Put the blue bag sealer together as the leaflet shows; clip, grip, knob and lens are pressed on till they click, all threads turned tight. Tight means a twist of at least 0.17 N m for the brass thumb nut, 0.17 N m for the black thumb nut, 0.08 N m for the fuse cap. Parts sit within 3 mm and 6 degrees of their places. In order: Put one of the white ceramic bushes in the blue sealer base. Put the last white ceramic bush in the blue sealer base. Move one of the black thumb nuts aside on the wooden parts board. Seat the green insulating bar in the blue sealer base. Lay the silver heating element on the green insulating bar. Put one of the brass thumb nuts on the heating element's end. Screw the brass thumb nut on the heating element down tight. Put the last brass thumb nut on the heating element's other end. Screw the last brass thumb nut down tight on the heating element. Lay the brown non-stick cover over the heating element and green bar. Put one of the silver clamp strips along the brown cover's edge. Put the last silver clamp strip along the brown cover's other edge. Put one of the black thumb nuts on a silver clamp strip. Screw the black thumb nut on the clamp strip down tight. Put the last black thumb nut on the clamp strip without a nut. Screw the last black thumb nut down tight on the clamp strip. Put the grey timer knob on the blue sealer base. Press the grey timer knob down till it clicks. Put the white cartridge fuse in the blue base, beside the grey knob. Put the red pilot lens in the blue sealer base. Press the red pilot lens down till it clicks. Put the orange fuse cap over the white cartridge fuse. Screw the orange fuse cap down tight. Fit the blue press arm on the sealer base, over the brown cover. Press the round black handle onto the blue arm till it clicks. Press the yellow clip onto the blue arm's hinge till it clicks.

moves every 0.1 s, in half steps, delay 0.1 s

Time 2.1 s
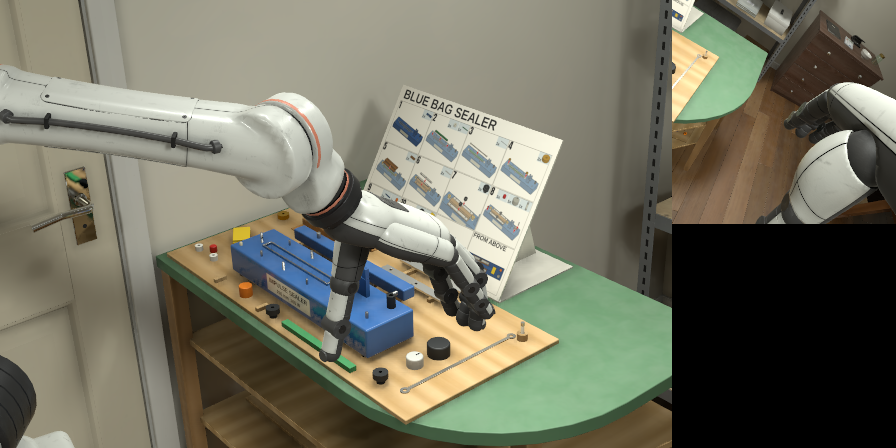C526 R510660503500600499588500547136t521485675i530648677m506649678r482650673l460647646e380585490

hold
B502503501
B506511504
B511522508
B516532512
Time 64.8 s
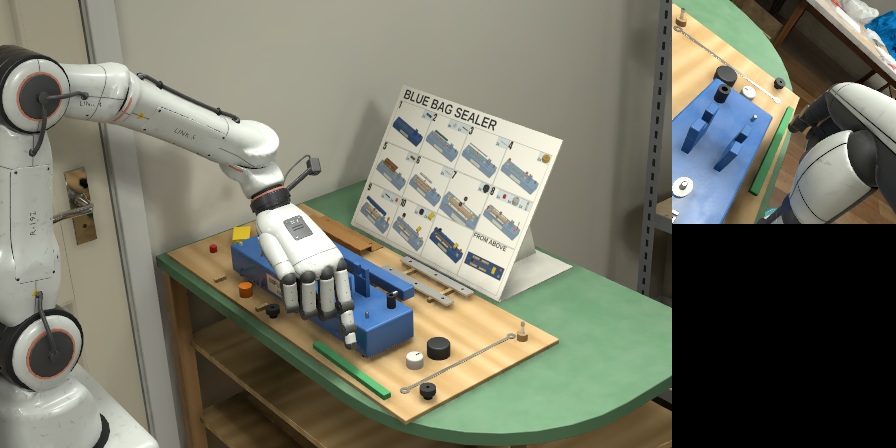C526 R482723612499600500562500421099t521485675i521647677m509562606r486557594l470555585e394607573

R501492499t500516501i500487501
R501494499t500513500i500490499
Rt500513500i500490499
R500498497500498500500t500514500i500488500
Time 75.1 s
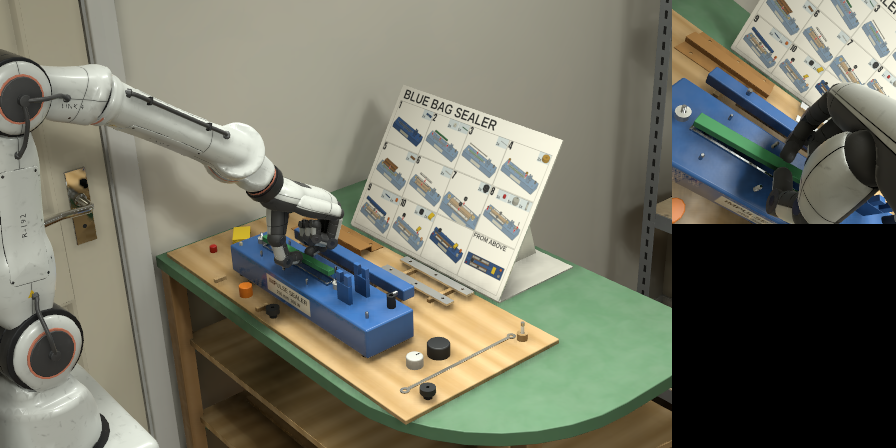C526 R475721658500600502579499562000t524551654i526581656m509564589r485561579l469559572e389606569

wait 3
R500500497
hold
R500498497
hold
R500498497500502500500
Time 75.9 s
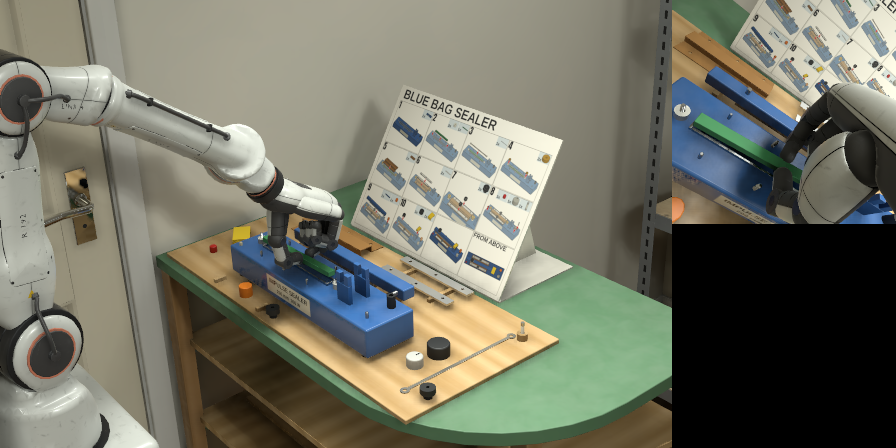C526 R475721658500600502579498562000t524551654i526581656m509564589r485561579l469559572e389606569

R499500496500506500500
R499500496499510499500
hold
hold
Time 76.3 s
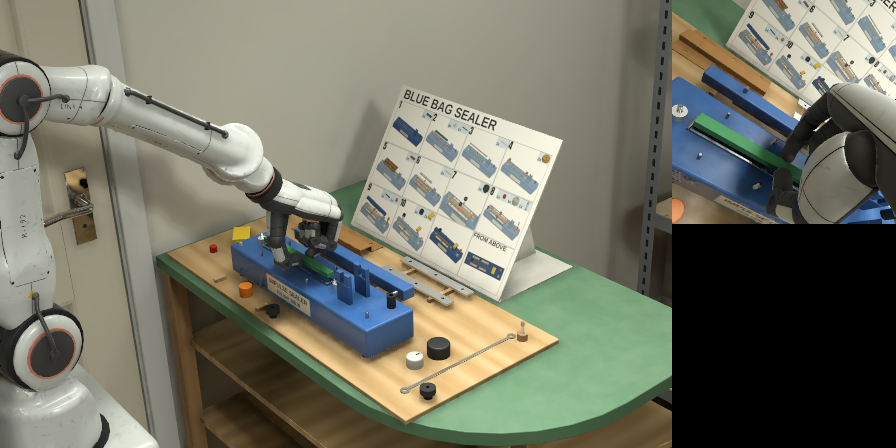C526 R475721657501600502581498558000t524551654i526581656m509564589r485561579l469559572e388606569

hold
hold
R499498499
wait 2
R497502500
R499504501501500499500
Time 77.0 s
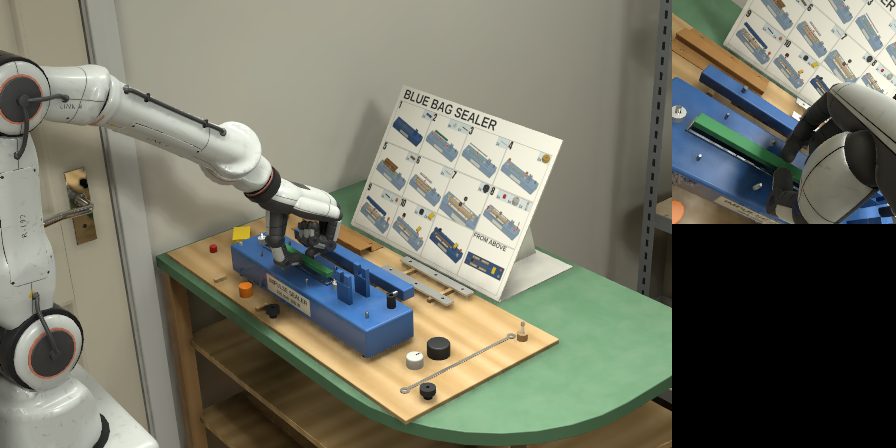C526 R475722658501600501582498558000t524551654i526581656m509564589r485561579l469559572e388606569

R500506500
Rt503511496
R499500499
hold
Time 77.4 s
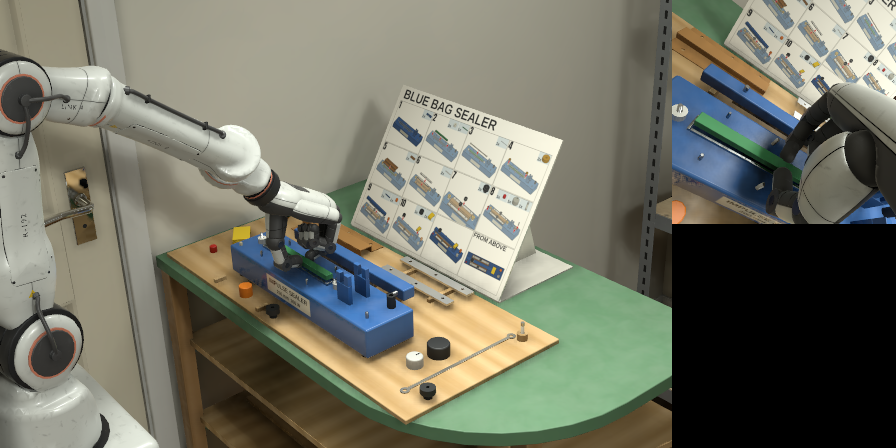C526 R475723658502600502581498558000t525551654i526581656m509564589r485561579l469559572e389606569

hold
hold
hold
R500498497
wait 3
R501500499
hold
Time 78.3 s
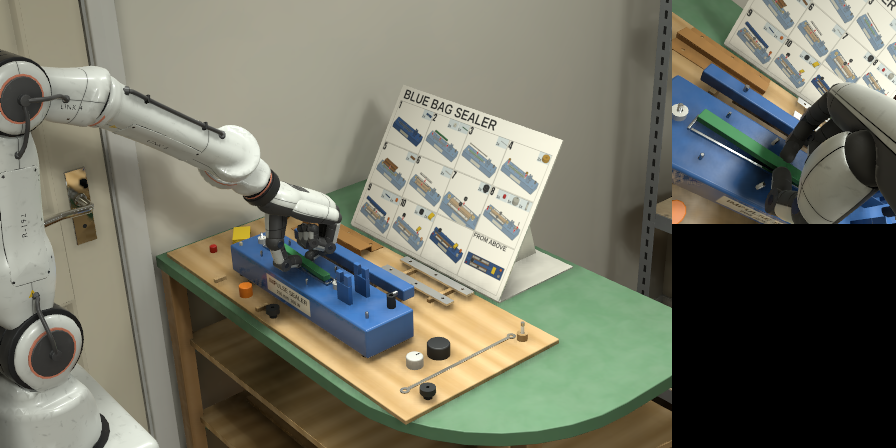C526 R475723658502600502581498558000t525551655i526581656m509564589r485561579l469559572e389606569

hold
R499500499
hold
hold
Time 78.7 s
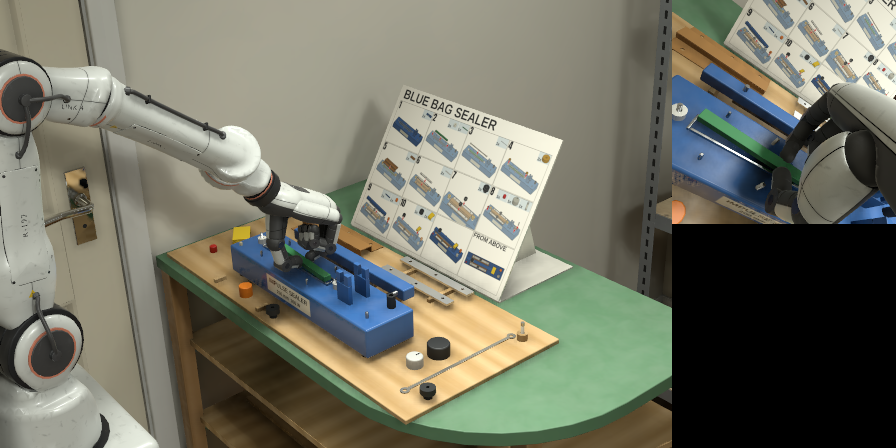C526 R475723658502600502581498558000t525551655i526581656m509564589r485561579l469559572e389606569

Rt501508496i502492496
Rt500503499i500497499
Rt500499500i500501500
Rt500498500
Rt500498500i500502500
Rt500498500i499502500
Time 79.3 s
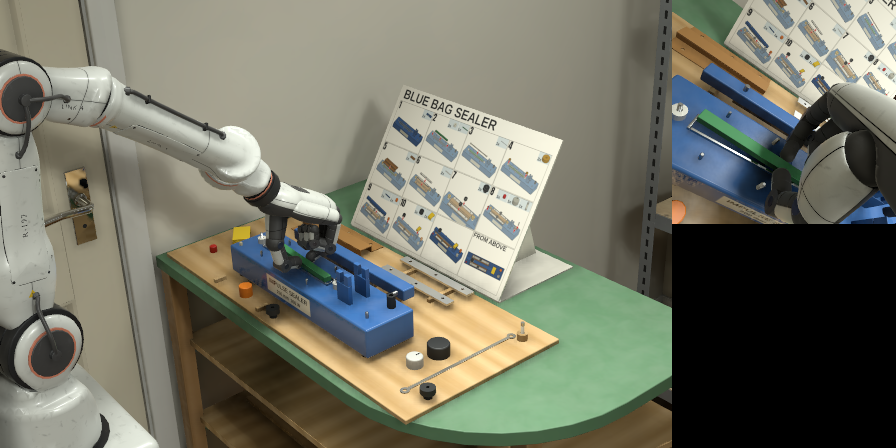C526 R475723658502600502582498558003t525549655i526583657m509564589r485561579l469559572e389606569

Rt500497500i499503500
Ri500503500m500499502r500499502l500499502
Ri500502500m500499508
Rm500497510r501497508l500497507
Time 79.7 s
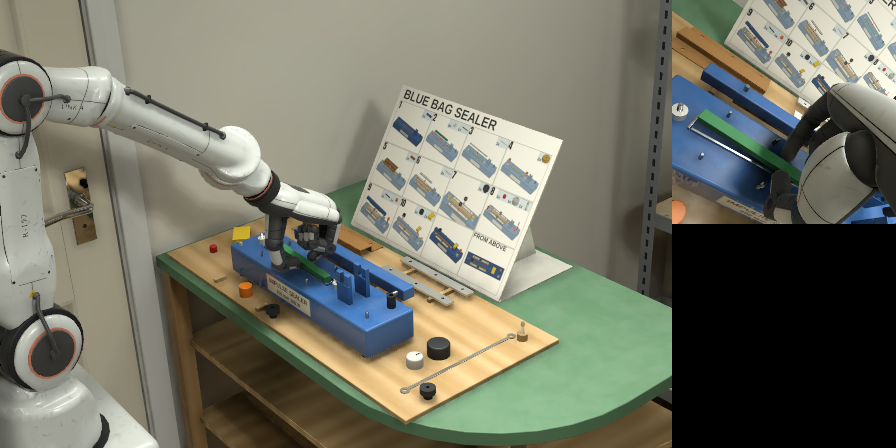C526 R475723658502600502581498558007t525547655i525586657m509564590r485561580l469559572e389606569

Rm500499510r501498505l500498504
R500494497m500500508r500496506l501498508
R500488497m500500503r500497505
R500482500m500500503l501499505
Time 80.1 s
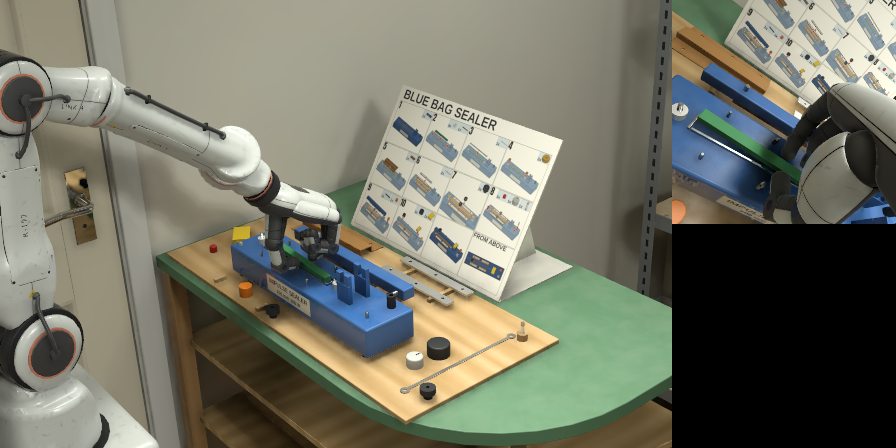C526 R475722658502600502582498558007t525546655i525587657m509562603r486556588l469556581e388606569

R500480500r500500503
R499484499r500501502
Rl501500501
Rr500501502
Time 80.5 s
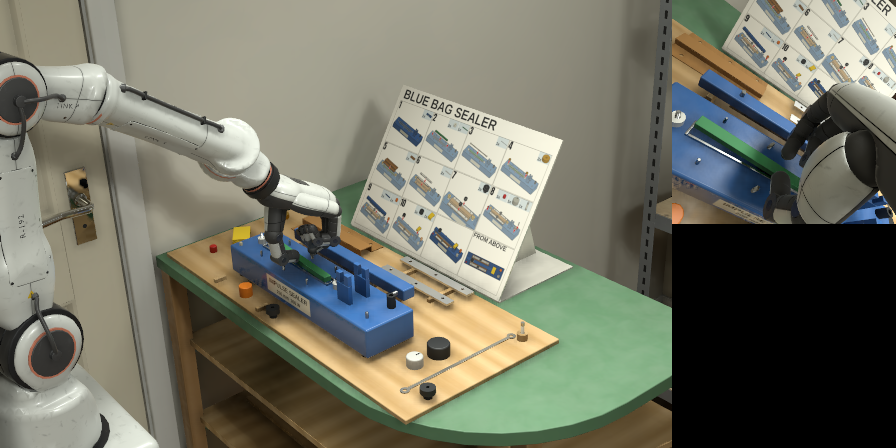C526 R475719658502600502582497558007t525546655i525587657m509561605r486556592l469555584e387606568

hold
R500502500t499498500i499502500
R500508500499502501500
R500514500
R500514500499502501500
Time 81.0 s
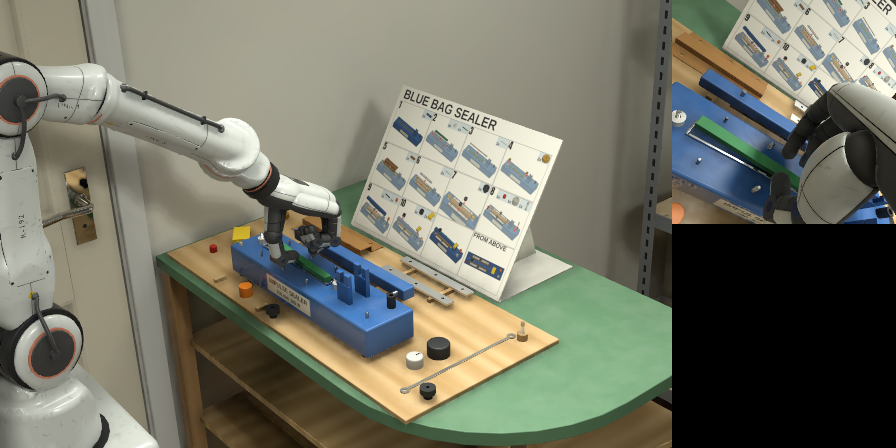C526 R475721658501600501582499557009t524544655i525589657m509561605r486556594l470555585e388606569

R501512499499502499500
R501508499
R500506497
hold
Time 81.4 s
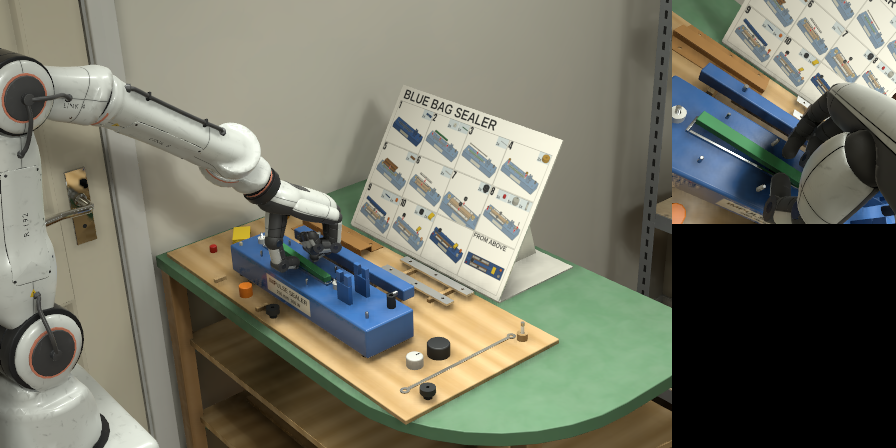C526 R475723658501600501582499557010t524544655i525589657m509561605r486556594l470555585e389606570

hold
hold
Rt500506500i500495500
R499498499
Ri501495500
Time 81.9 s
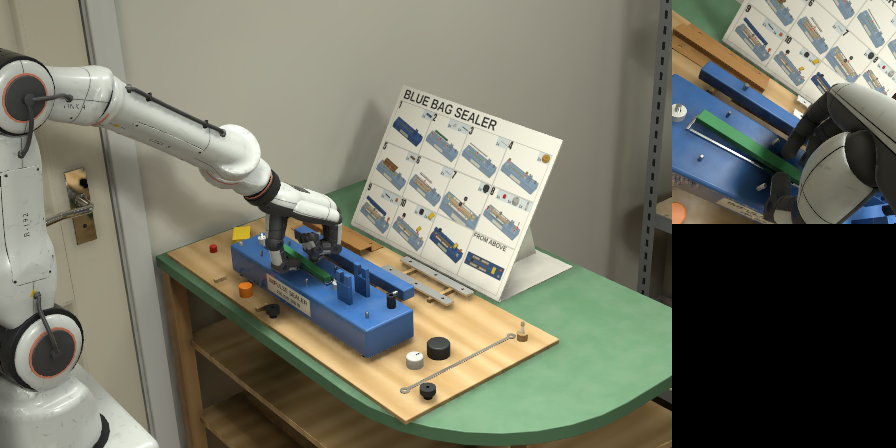C526 R475723658501600501583499556006t524547655i525587657m509561605r486556594l470555585e389606570

Rt501499499i501494499
Ri501494500
Rt501502498i501497498
Rt501508497i501494496m500500497r500501497l500501497
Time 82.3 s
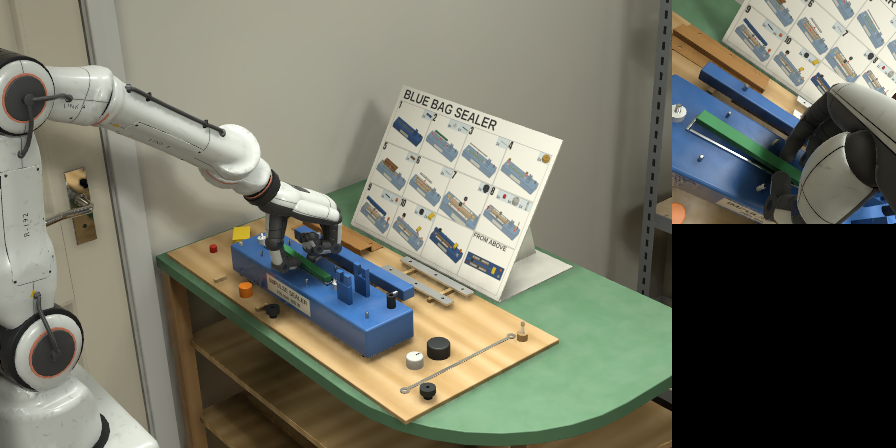C526 R475723658502600501582498557005t525546655i526582658m509561605r486556594l470555585e389606570

Rt501513495i502491494m500499495r500500496l501500496
Ri502489494r500500496l501501496
Rt501513495i502488494m500500495r500500496l501501496
Rm500500495r499500496l501501496
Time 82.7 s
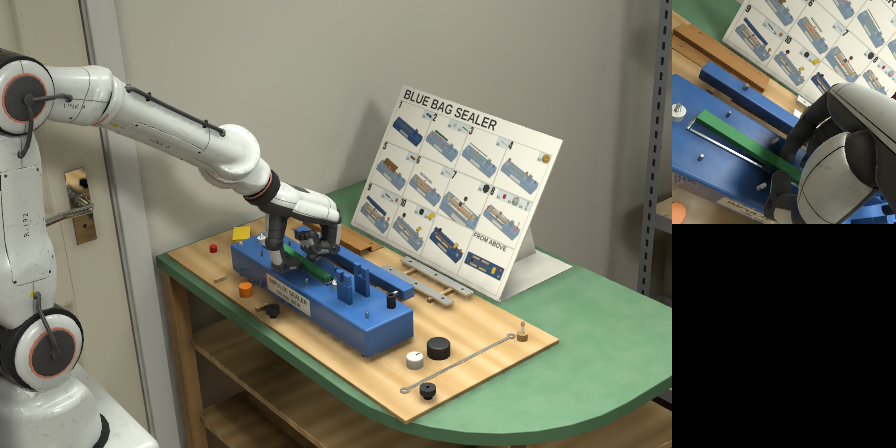C526 R475723658501600501583499556004t525547655i526583657m509561600r486557589l470556580e389606570

Rr499500496
Ri502487493m500500496r500501496l500501497
R500494500m500500496r500501496l500501497
R499488499
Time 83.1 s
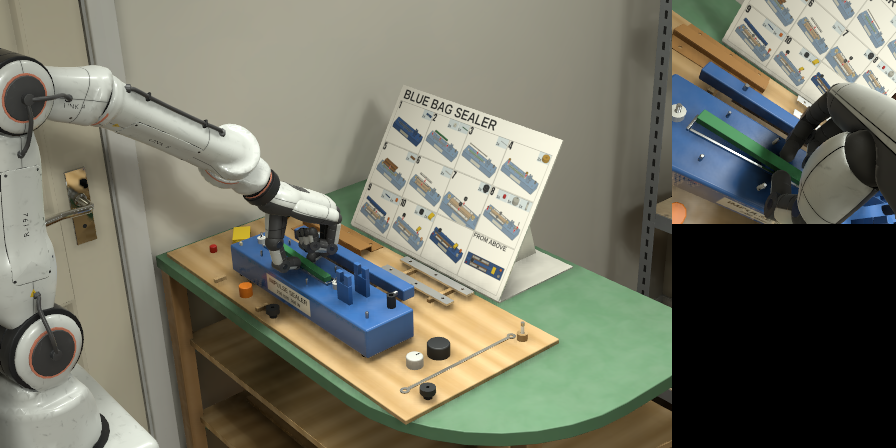C526 R475723658501600500583499556004t524547655i526583658m509561594r486557584l470557576e389606570

R499484499m500501497r499501497l500501497
Rt501511496i502489495r499502498
Rm500502498l500501498
R501498499m500502498r500502499l500501499
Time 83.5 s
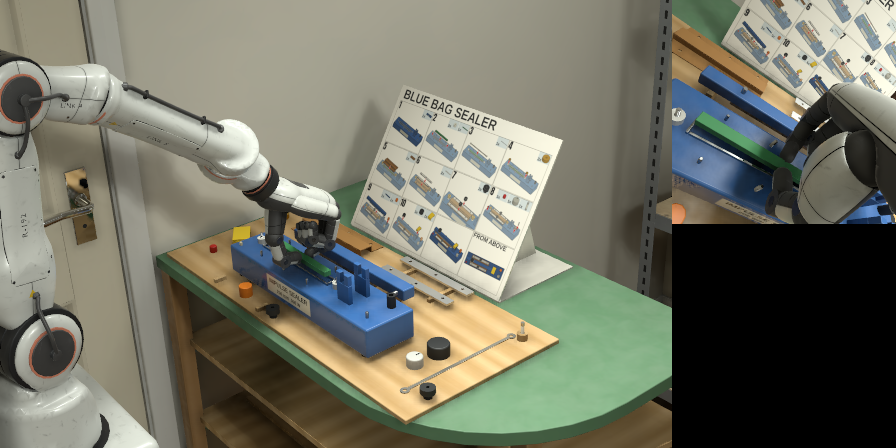C526 R475721658502600501583498556000t524551654i526581657m509562590r486559581l469559573e389606569

Ri502489494r500502499
hold
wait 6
R499504499503496503500
R499508499503494503500
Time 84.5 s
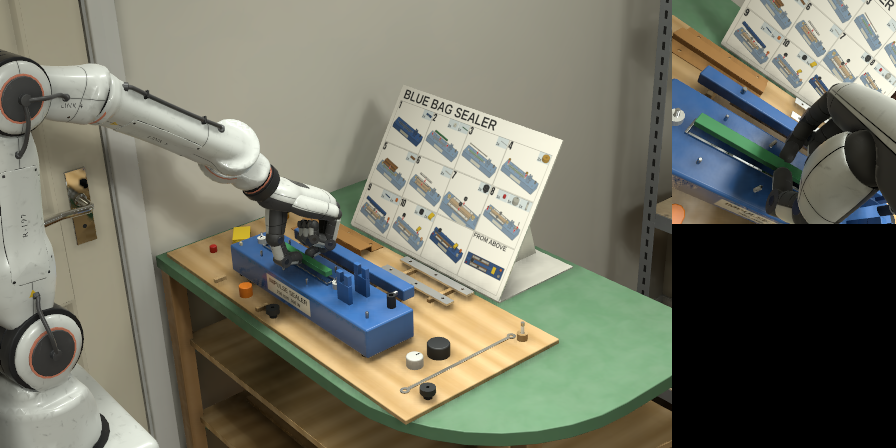C526 R475721658501600500583498556000t524551654i526581657m509564589r486560580l469560572e389606569

R500508497
R499504499501498501500
hold
hold
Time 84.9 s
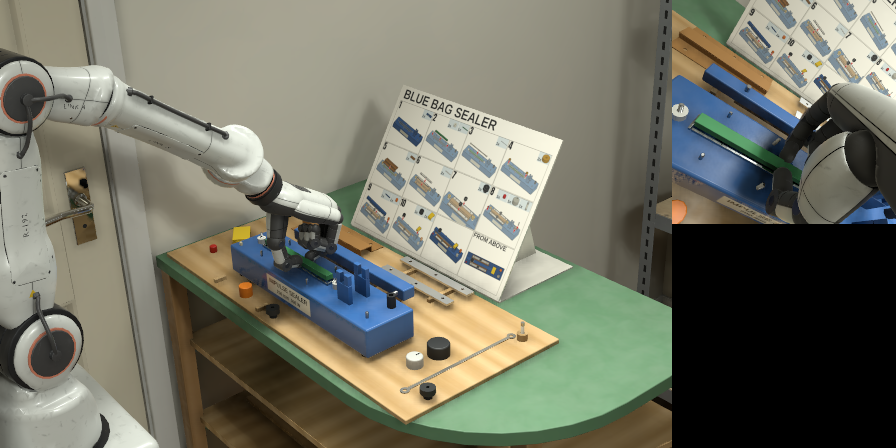C526 R475723658500600502581499559000t524551654i526581657m509564589r486560580l469560572e389606570

hold
R500498497501502499500
R500500497
hold
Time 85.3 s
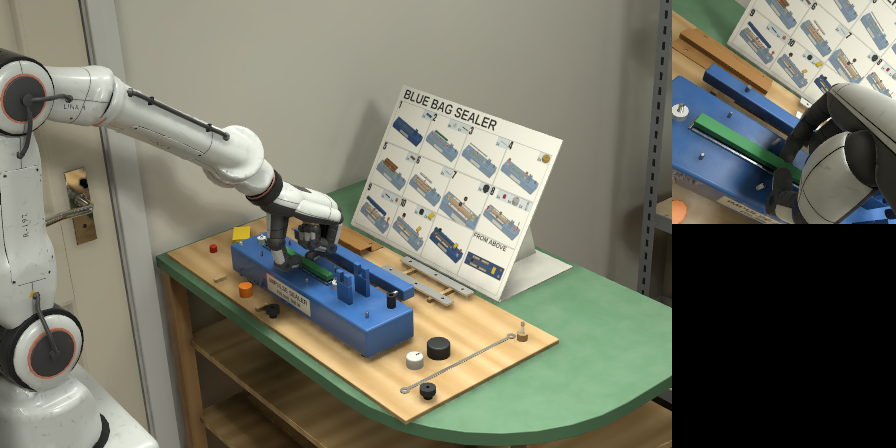C526 R475723658500600502581498558000t524551654i526581657m509564589r486560580l469560572e389606569

hold
Rt502509496i502491495r500501499
Rt501504498i501496498
Rt500499500i499500500r500499500
Ri499501500r500499500
Rt500498500i500502500
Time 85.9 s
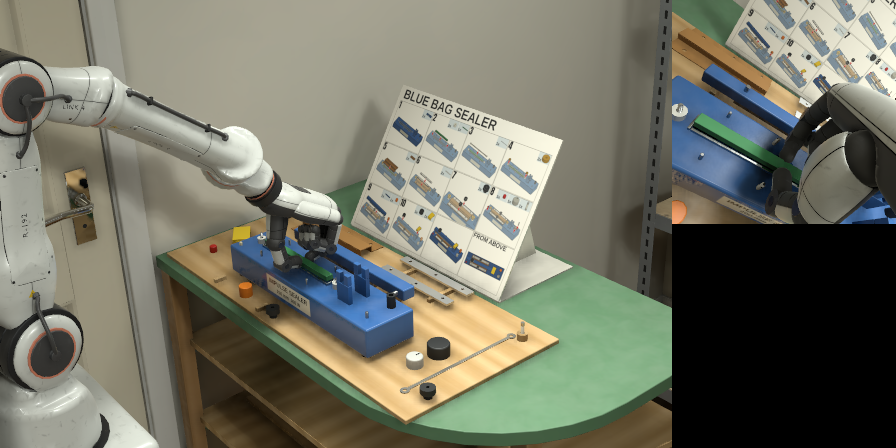C526 R475723658500600503581498558002t524549654i526581657m509564589r486560580l469560572e389606569

Rt500498500i500503500
Rt500497500i500504500
Rt500498500i499505500m500499504r500499502l500499502
Rt500499500i499503500m500498509r500499505l501496504
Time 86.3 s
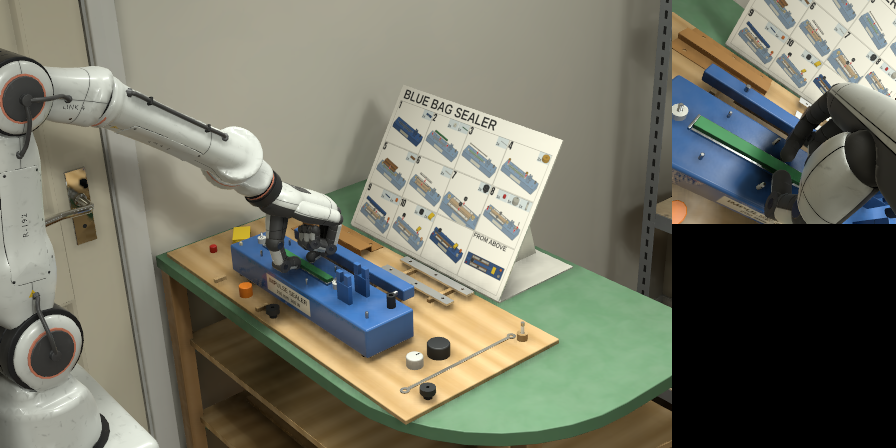C526 R475723658500600502581498558006t524547654i526585657m509564589r486560580l469559572e389606569

Rm500497511r500499505l500499506
Rm500499510r500498509l501499504
R500494497m499501507l501499508
R500488497m500500503r500499506
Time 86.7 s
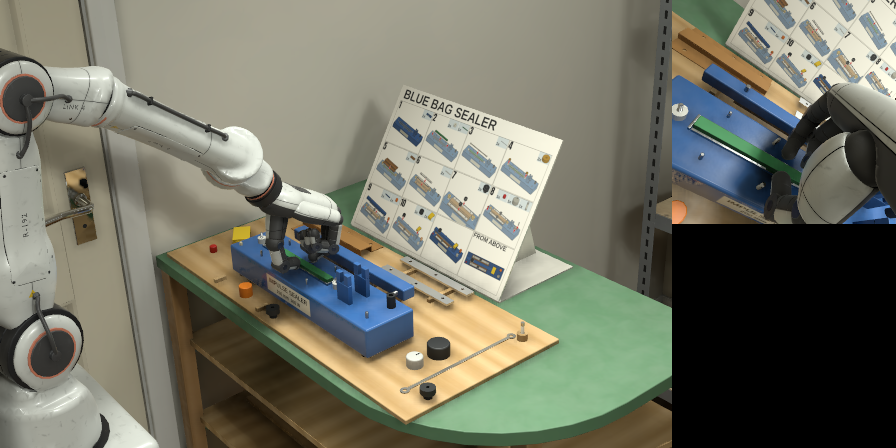C526 R475723658500600502581498558007t524546654i525587657m509561602r486557588l469557578e389606569

R499482499m500501502l501499504
R499478499r500500503l500500502
R500484500m500501502
hold
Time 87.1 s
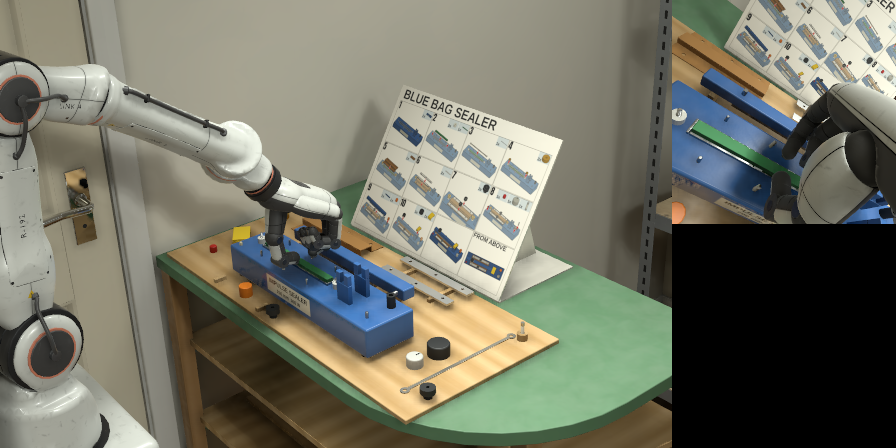C526 R475719658500600503581498558007t524546654i525588657m509562604r486557593l470555584e388606568

R499498499
hold
Rt500501500i500498500
R501496499t500502500i500497499m499500500r500500499l501500499
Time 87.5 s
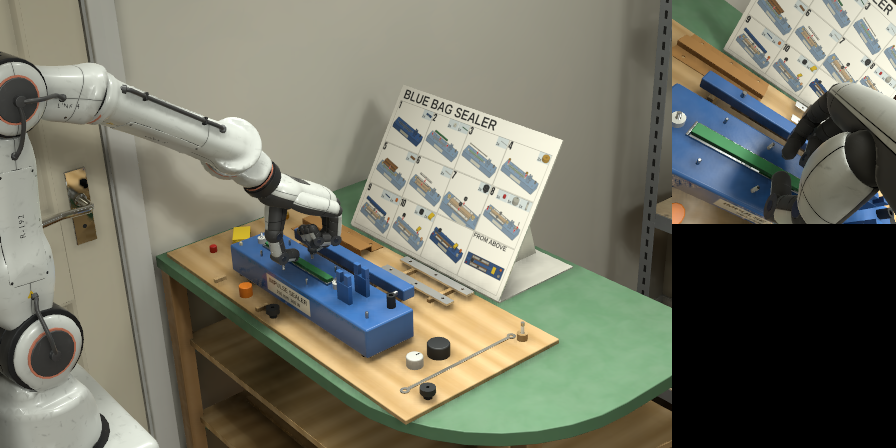C526 R475719658500600502581498558007t524546654i525588657m509562605r486557594l469556585e388606568

R501490499t500501501i500499500r499500500l501500500
R510476490500508500500t500502500i500497499m500500499r500500499l500500499
R525464479501518501500t500501500i500499500m500500501r500500501l500500501
R546460462501532501500t500500499m500500501l500500501
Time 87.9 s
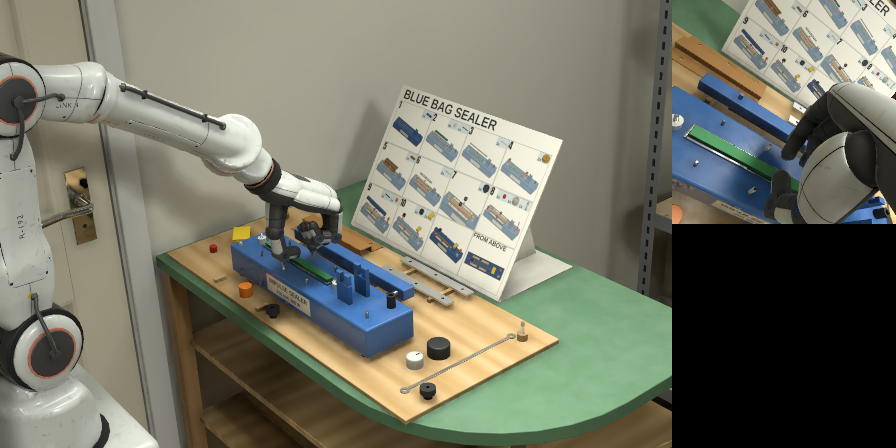C526 R475717657500600502583498556005t524548655i525586657m509562605r486557594l470556584e387606567

R568464444501546501500t500499500i500501500m500500501l501500500
R584472431503558500500
R595484423501566499500
R600494419501570499500
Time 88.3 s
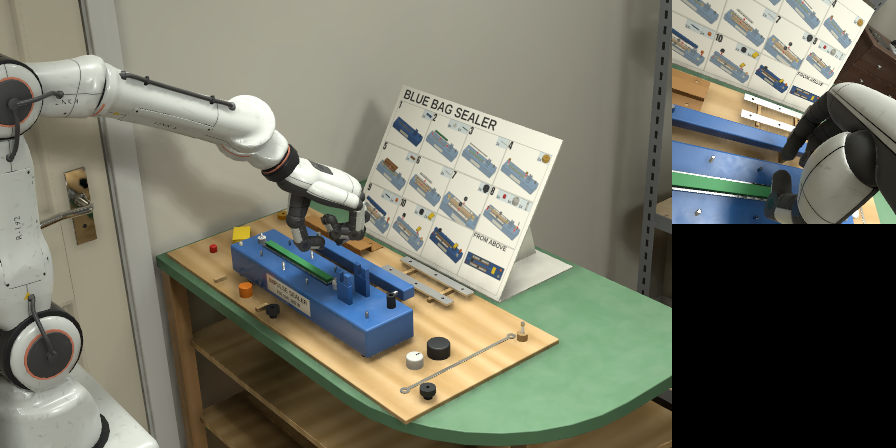C526 R491709645500600506598499521005t524548654i525586656m509561606r486557594l470556585e389606568

R600498419501570499500
R600500419500570497500
R600500422500570497500
R601508420499572496500
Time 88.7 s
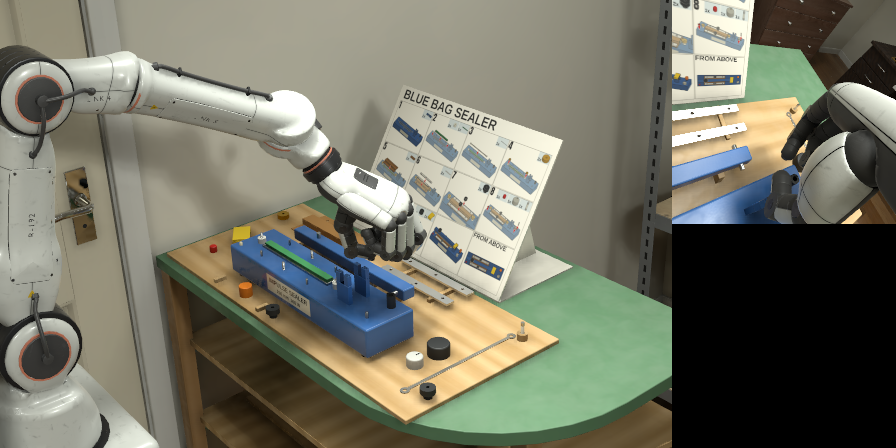C526 R511708630502600507597500476005t524548654i525586656m509561606r486557594l470556585e397607573

R600520419499572496500
R591542424499566496500
R582562433499560496500
R562576449497546497500
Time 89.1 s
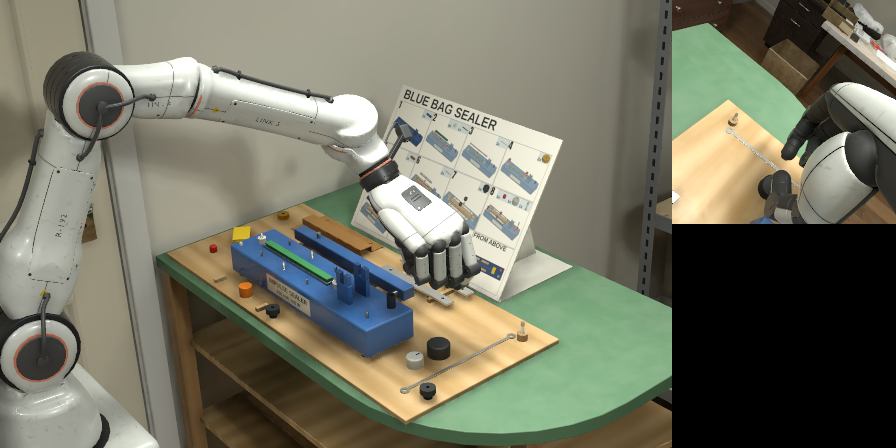C526 R534715612507600506568500427005t524548654i525586656m509561606r486557594l470556585e421616583

R540578467497530497500
R519560482499514496500
R504538493500506497500
R499516499
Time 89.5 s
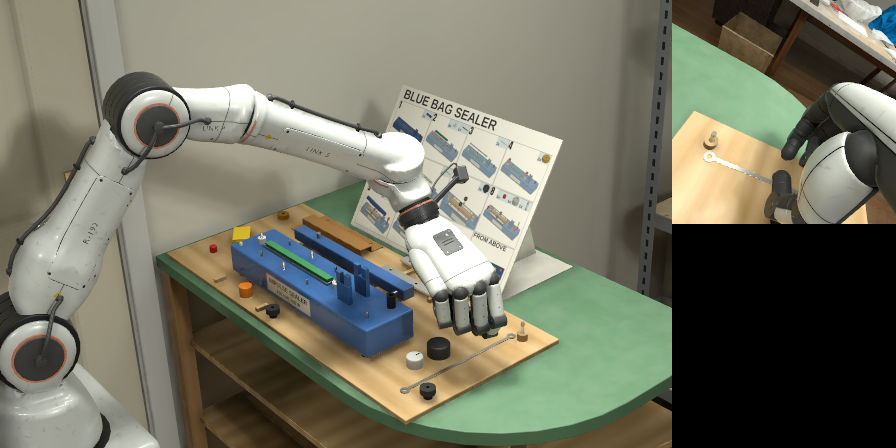C526 R542728605509600504553499415005t524548654i525586656m509561606r486557594l470556585e430623586

hold
hold
R497514500
R497528500500498500500
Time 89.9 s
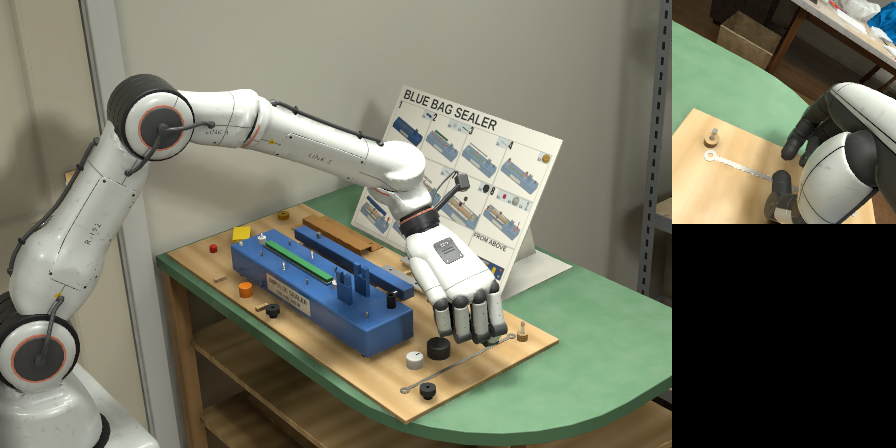C526 R543730605509599504552499415005t524548654i525586656m509561606r486557594l470556585e431624587

R499534499
R499528499
R499520499
R500512500
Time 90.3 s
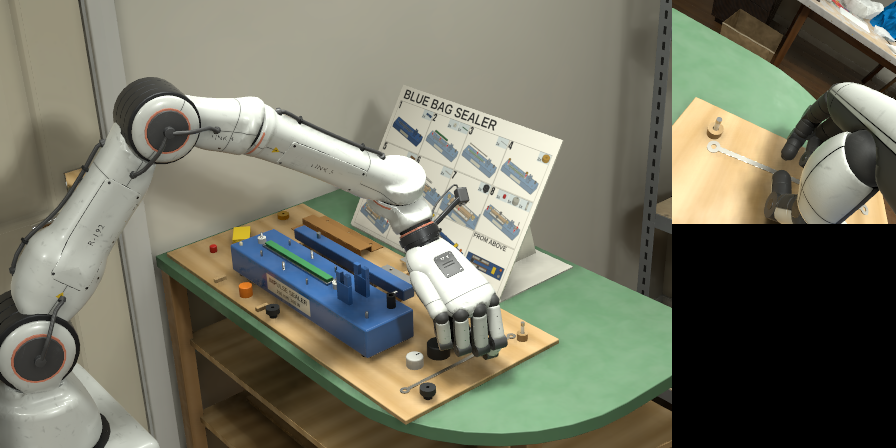C526 R542738605509600504553499415005t524548654i525586656m509561606r486557594l470556585e433625588

R499508499
R497506500
R497504500
hold
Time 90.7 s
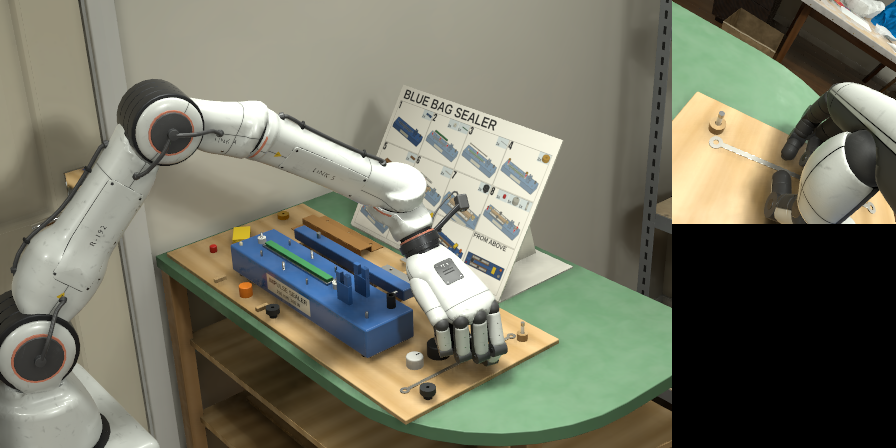C526 R542739605509599504553499415005t524548654i525586656m509561606r486557594l470556585e434626588

R499500499
Ri500499500
Rt500503500i500497500
Rt500505500i500495500
hold
Rt500503500i501495500
Rt500502500i501495500
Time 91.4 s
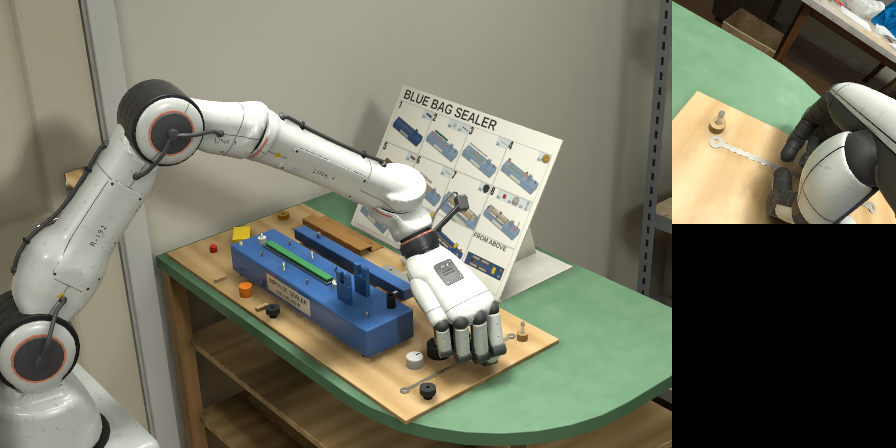C526 R542740605509599504553499415000t524552654i526582657m509561606r486557594l470556585e434626588

Rt500502500i501495500
Rt500503500i500495500
Rt500503500i500495500
Rt500504500
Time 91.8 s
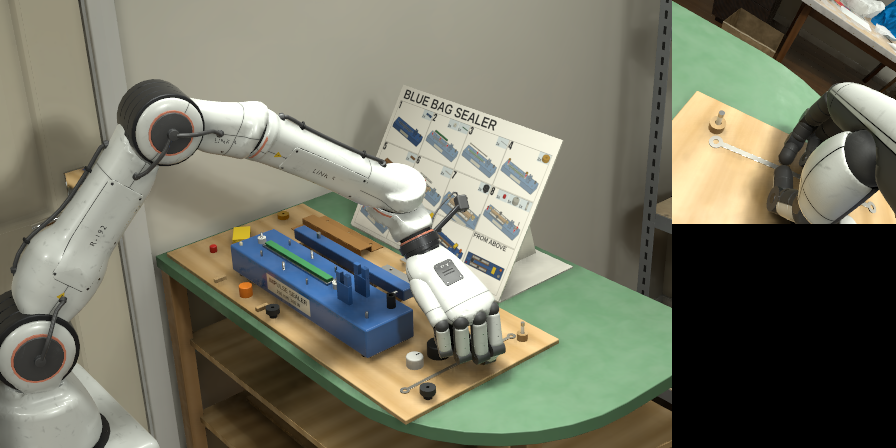C526 R542740605509599504553499415000t524555654i526577657m509561606r486557594l470556585e434626588

Rt500499500i500499500r500500499
Rt501502498i501497498m500500498r500501498l500500498
Rt501503497i501496497m500499495r500500496l500500496
Rr500500496l501500496
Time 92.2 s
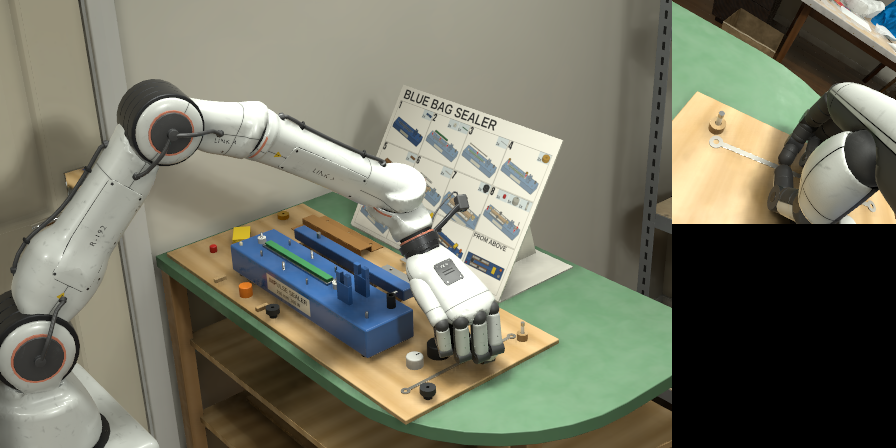C526 R542740605509599504553499415000t524555654i526577657m509561605r486557593l470556584e434626588

Rt500504498m500500495r500500496l501501496
Rm500500495r500500496l501501496
Rr500500496
Rm500500496r499501496l500501497
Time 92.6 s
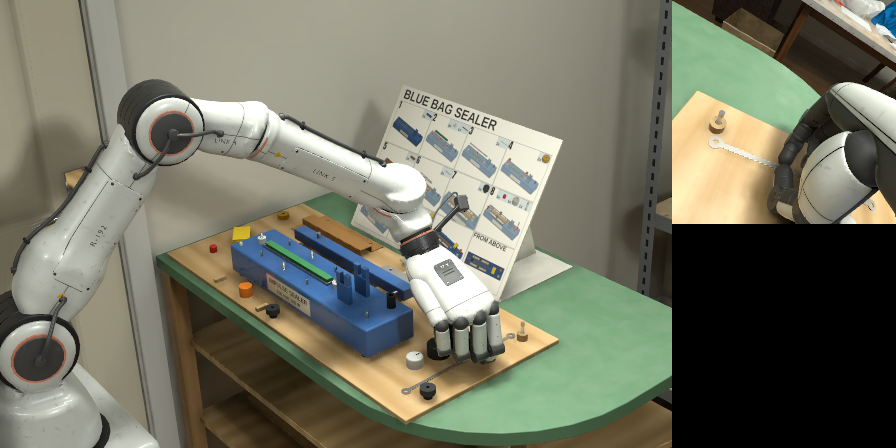C526 R542740605509599504553499415000t524555654i527576656m509561597r486557587l470557578e434626588

R499498499m500500496r499501496l500501497
R499496499
R499494499m500501496r500501496l500501497
R500494500
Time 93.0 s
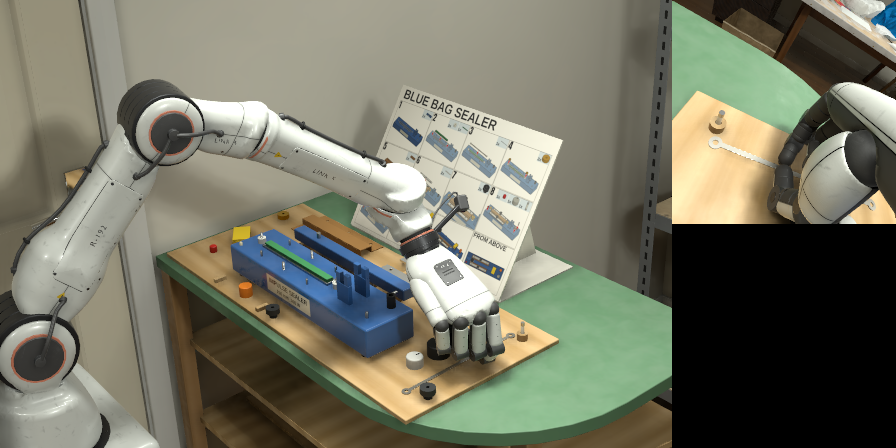C526 R542740605509600504553499415000t524555654i527576656m509561593r486557583l470558575e434626588

R503496503
R504498507m500502498r499502499l500501499
R505498509
R508498512
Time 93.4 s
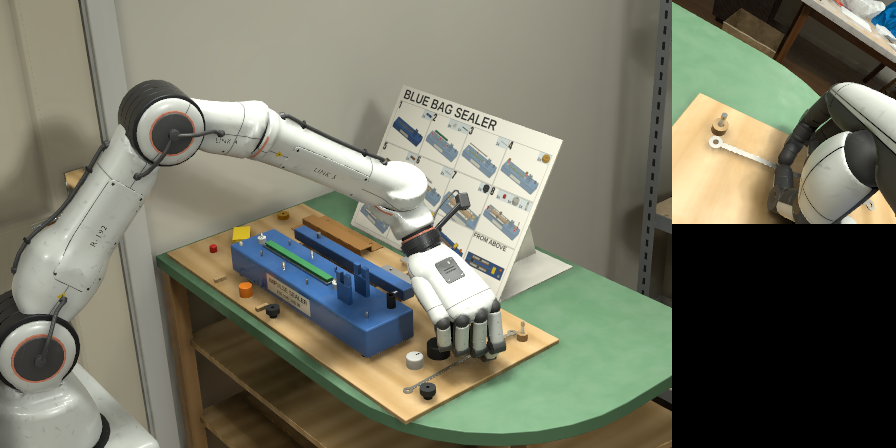C526 R543739607509599504553499415000t524555654i527576656m509563590r486559580l469559573e435627589

R514498514t501504499r500502499
R514498512
R514498506
R510498502
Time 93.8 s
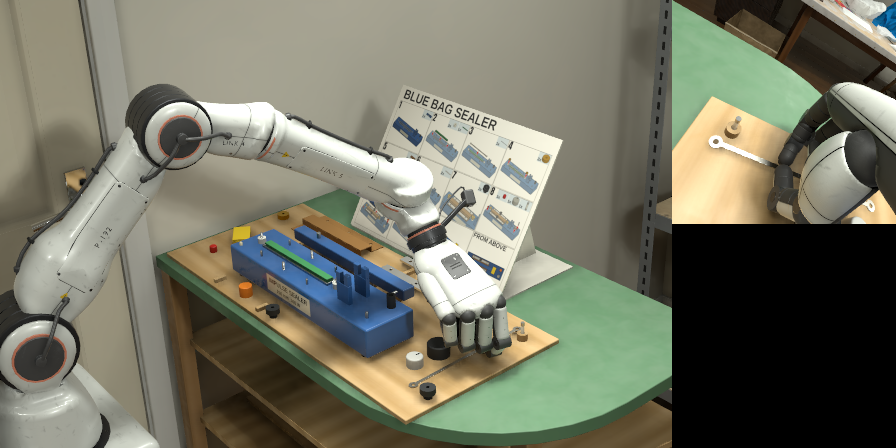C526 R546739609509600504553499415000t524555655i527576656m509564589r486561579l469560572e437629591

R508498500
hold
hold
hold
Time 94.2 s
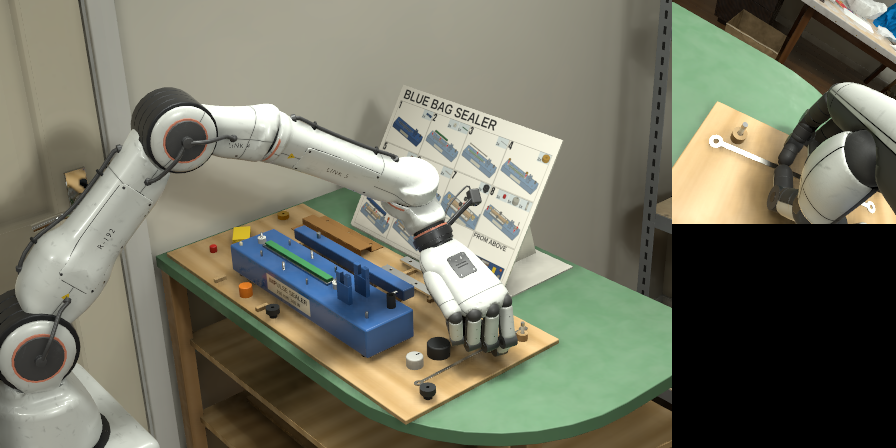C526 R548739610509600504553499415000t524555655i527576656m509564589r486561579l469560572e438630591

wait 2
Rt500502499i500498499
Rt501500500i500499500
Rt500499500i500501500
Rt500498500i500502500
Rt500497500i500503500
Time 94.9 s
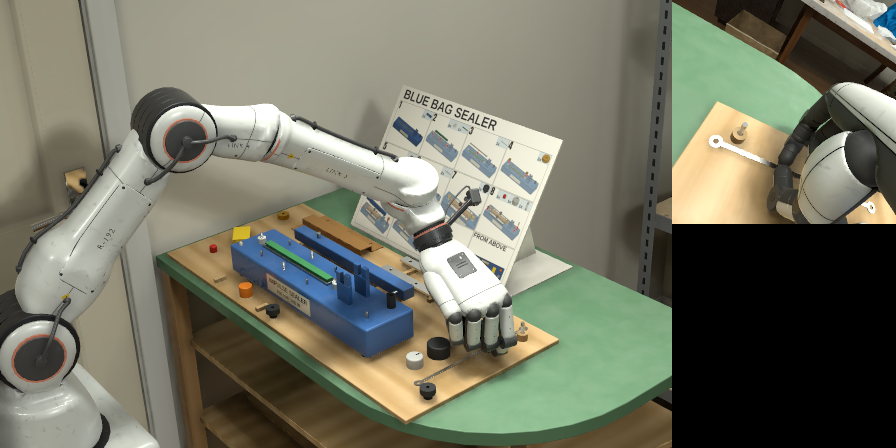C526 R548739610509599504553499415000t525554655i526576656m509564589r486561579l469560572e438630591

Rt500494500i499507500m500498507r500498506l501498505
Ri499507500m500499508r500498505l500498504
Rt500497500m500500508r500497509l501497508
Rm500500504r500500506l500499505
